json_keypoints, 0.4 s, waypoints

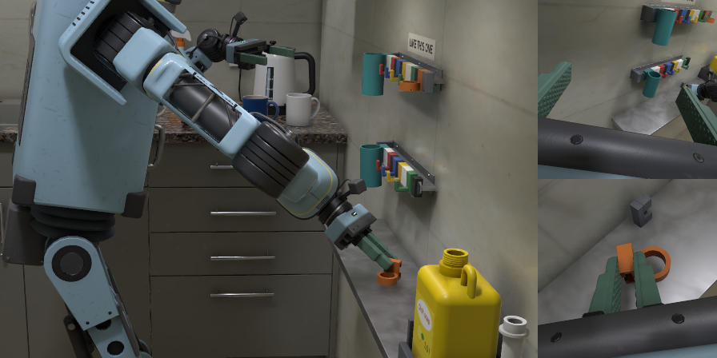R 480 -367 48, 56 -60 -57, -73 -68 0, 14. L 456 264 370, 59 -80 -7, -80 -59 -9, 110. Base. Camera -166 -1626 572, 30 92 -25, 95 -30 2
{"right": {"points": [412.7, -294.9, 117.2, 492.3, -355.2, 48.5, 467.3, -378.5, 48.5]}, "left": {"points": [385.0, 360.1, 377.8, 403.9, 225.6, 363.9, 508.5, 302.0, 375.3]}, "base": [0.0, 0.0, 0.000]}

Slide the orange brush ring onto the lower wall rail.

{"right": {"points": [427.4, -280.7, 105.5, 488.2, -359.0, 37.2, 471.2, -369.8, 37.4]}, "left": {"points": [385.0, 360.1, 377.8, 403.9, 225.7, 364.0, 508.5, 302.0, 375.4]}, "base": [0.1, 0.2, 0.000]}
